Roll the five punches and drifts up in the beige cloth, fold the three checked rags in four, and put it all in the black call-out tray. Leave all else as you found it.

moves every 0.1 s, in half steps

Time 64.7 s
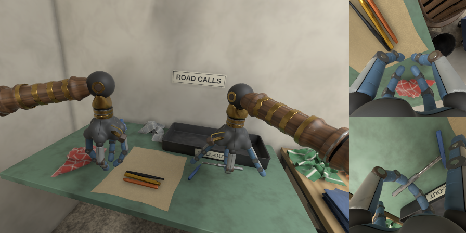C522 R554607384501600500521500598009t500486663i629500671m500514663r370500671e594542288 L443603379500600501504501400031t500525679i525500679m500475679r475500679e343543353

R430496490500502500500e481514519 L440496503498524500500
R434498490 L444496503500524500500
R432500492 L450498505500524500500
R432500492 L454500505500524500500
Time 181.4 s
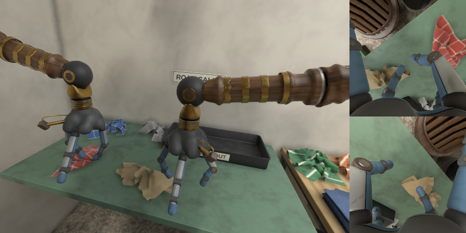C522 R512600361500600500403500525086t500440679i645500658m500546679r356500659e606507325 L428597379500600499400500506026t500523679i645500658m500477679r354500657e329492384

R501502490t500512500m500488500 L546514493502510500500
R501502490t500512500m500488500 L547514491500508500500
R498500492t500512500m500487500 L547514491500506500500
R498500492t500513500m500487500 L546514493500506500500
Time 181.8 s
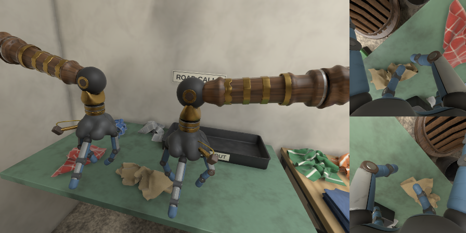C522 R512601359500600500403500525057t500455679i645500658m500532679r356500659e607507324 L438601378499600500401499512026t500523679i645500658m500477679r354500657e339497390

R498502492t500513500m500488500 L546516493500508498500
R501504490t500513500m500494500 L546516493500508498500
R501502490t500513500m500496500 L546516493500508500500
R501502490t500507500m500497499 L547516491500508500500
